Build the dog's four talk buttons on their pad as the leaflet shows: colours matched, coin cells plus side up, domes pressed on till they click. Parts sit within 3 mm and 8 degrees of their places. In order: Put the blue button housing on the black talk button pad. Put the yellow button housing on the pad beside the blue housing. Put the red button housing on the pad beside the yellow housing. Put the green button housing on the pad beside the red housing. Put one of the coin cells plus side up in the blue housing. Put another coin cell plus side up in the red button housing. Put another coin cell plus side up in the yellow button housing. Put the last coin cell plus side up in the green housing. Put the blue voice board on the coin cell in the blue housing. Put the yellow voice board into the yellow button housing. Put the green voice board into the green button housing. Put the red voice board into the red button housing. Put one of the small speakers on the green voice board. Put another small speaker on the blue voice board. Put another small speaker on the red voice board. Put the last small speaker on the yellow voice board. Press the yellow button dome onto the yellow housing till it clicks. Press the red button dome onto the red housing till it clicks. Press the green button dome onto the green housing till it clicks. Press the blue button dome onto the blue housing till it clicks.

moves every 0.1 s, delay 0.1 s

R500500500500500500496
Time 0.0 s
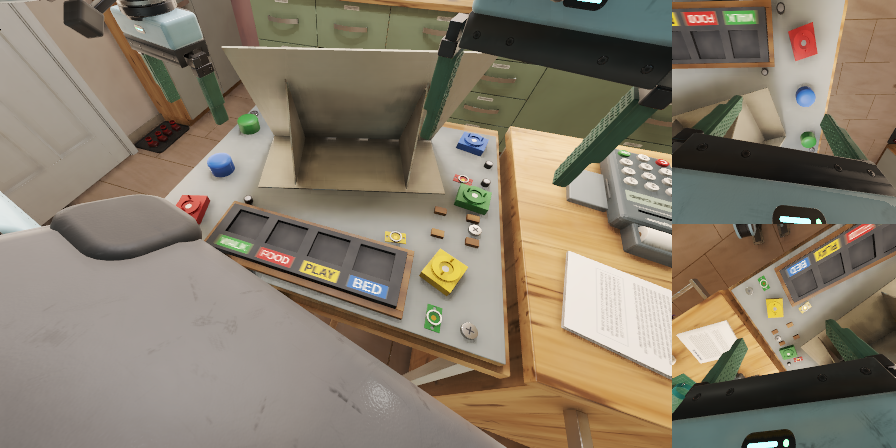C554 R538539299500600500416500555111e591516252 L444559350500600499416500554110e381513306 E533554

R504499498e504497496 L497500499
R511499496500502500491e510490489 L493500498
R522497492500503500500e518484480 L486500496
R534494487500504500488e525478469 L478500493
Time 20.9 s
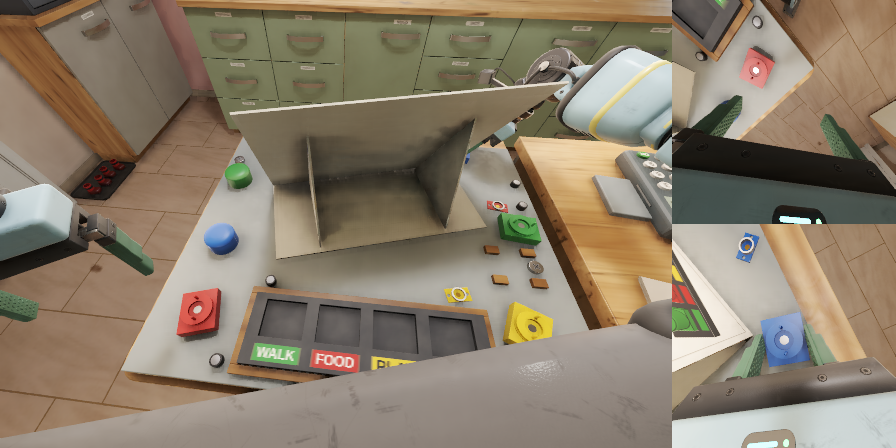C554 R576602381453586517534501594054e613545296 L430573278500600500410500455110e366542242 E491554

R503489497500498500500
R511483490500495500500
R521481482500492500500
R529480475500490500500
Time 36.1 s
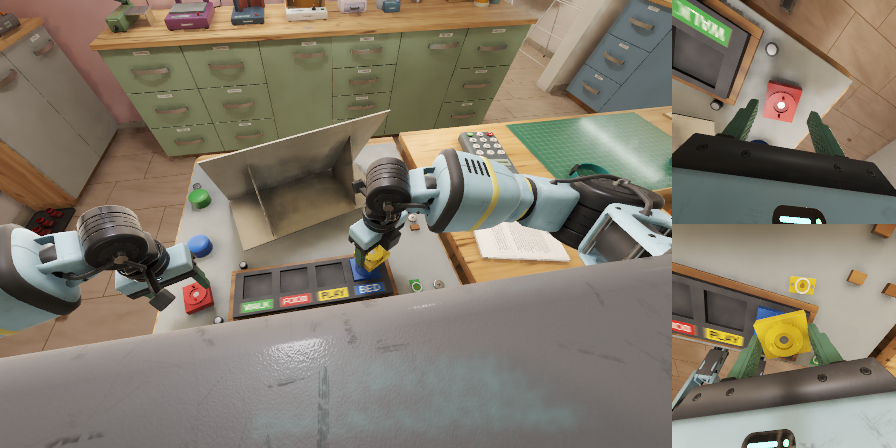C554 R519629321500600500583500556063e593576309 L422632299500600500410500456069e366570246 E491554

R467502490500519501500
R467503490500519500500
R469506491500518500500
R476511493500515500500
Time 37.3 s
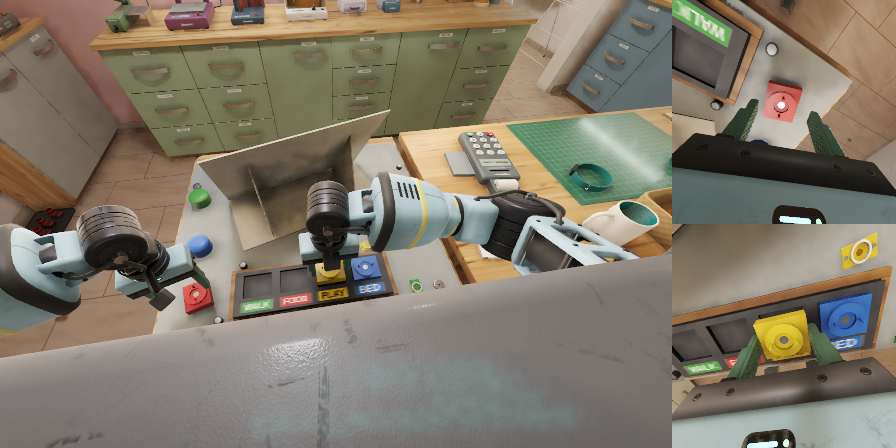C554 R498635315500600500599500517063e575584310 L422632299500600500410500456069e366570246 E491554

R500502500500501500500
R500506501500502500500
R499508500
R499508500
R500507500
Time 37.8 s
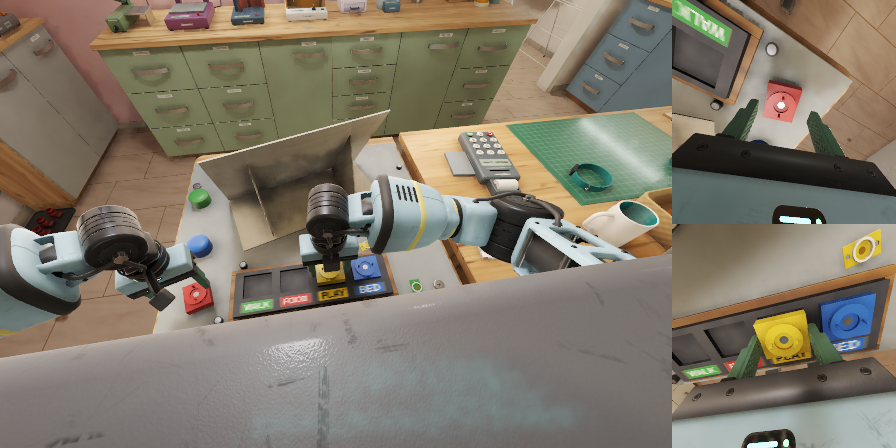C554 R498638315500600500599500515063e575585309 L422632299500600500410500456069e366570246 E491554

R500506500
R500506500
R500505500
R500502500
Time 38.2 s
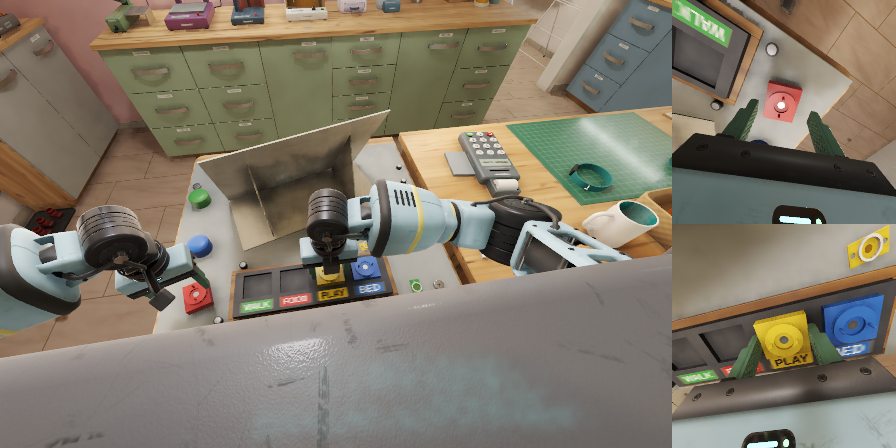C554 R498641315500600500599500515063e575586308 L422632299500600500410500456069e366570246 E491554

R500501500
hold
hold
R500501500500500500510
R500501500500500500509
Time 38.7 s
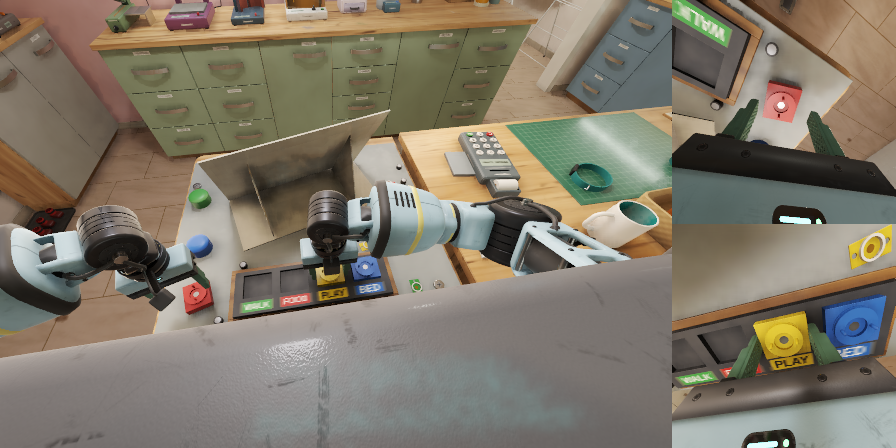C554 R498641315500600500599500515066e575587308 L422632299500600500410500456069e366570246 E491554

R500501500
hold
R500497500 L500498500
R500491500 L500495500
R502483502500498501500 L500492503
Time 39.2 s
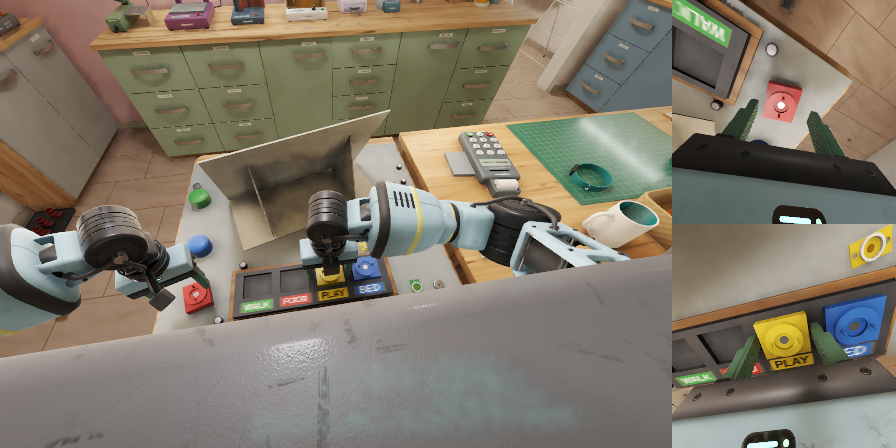C554 R498640315500600500599500515072e575586309 L422632299500600500410500456069e366570246 E491554

R505477506501495501500 L501492508
R511479515502491500500 L502498509
R518488523503486500500 L501507506
R522497527504483501497 L500510503
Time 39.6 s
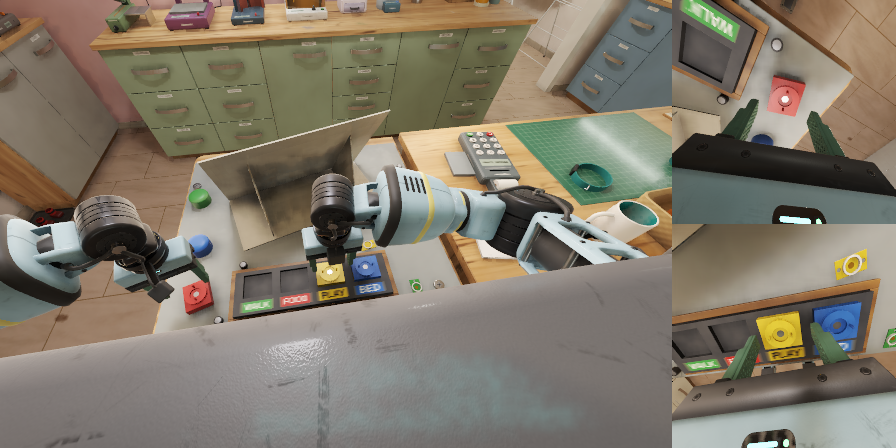C554 R502631320499600502597500526072e580580311 L423630302500600500410500456069e367570248 E491554

R522500528504482502500 L500506501
R522500528504483502500 L501503500
R522501528504483502500
R522502528504482502497
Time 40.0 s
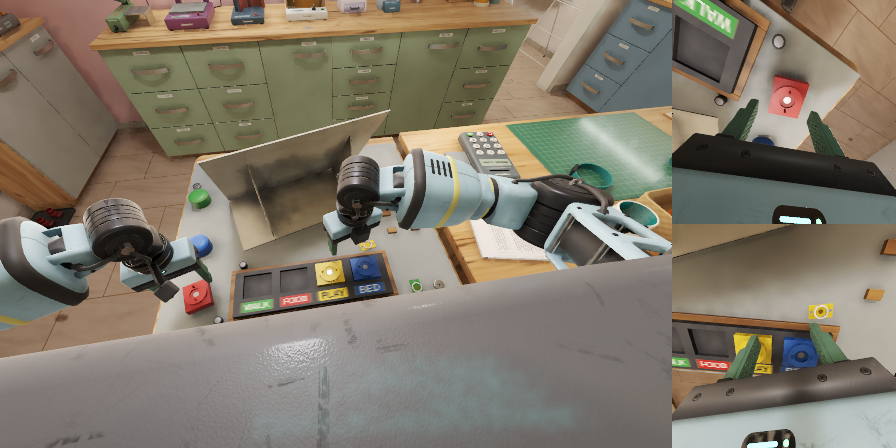C554 R512631332495600507586500550069e590576310 L423633302500600500410500456069e368571249 E491554

R522502528504483503500
R522501528504483503500
R521501528503482503500
R521501528503482503500
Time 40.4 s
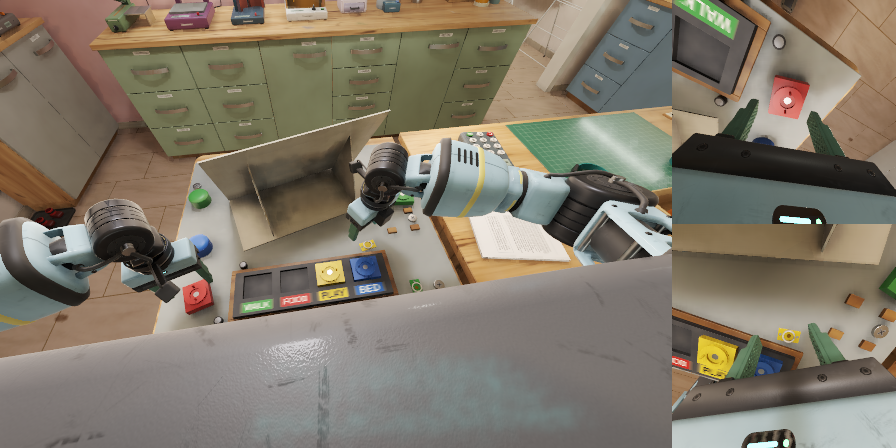C554 R521632345489599511570500572066e599572308 L423633302500600500410500456069e368571249 E491554

R522502527503483503500
R522502527503483504497
R521501527502482504497
R521501527502482504500
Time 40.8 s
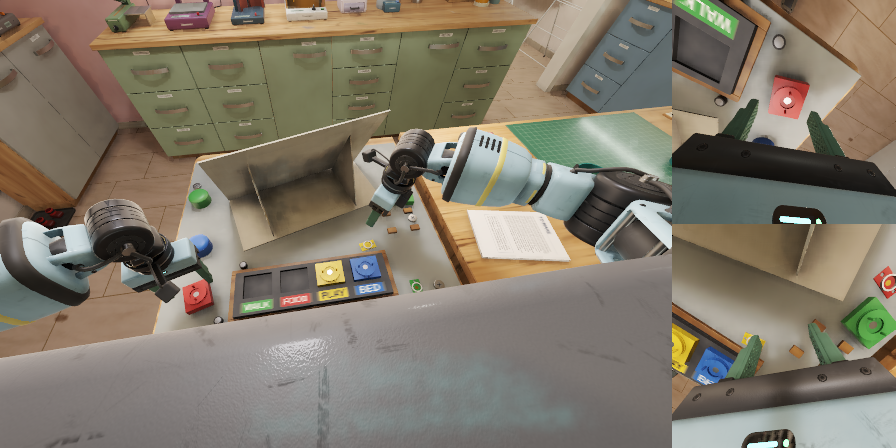C554 R531633357481598510548500588063e604570306 L423633302500600500410500456069e368571249 E491554

R521501527502483504500
R522502527502483504500
R521501527502482504500
R521501525501483504500
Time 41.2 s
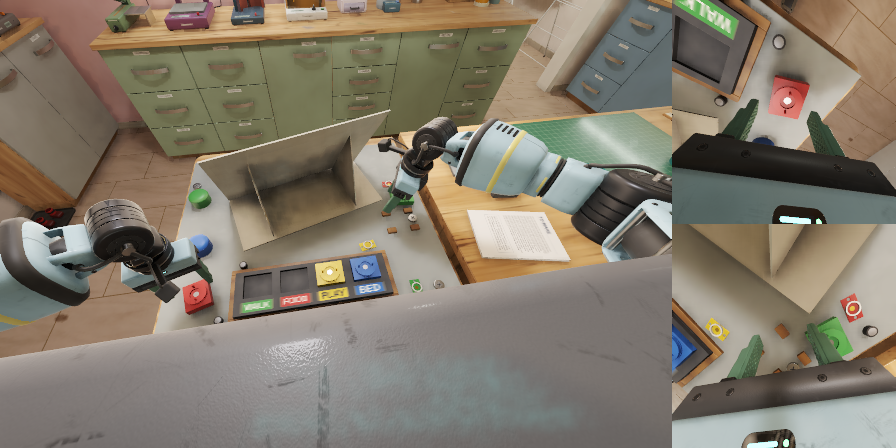C554 R541633369472596506523501597063e604570306 L423633302500600500410500456069e368571249 E491554

R520501524501484504500
R517501521501486503500
R512501515501490502500
R506500508500494501500
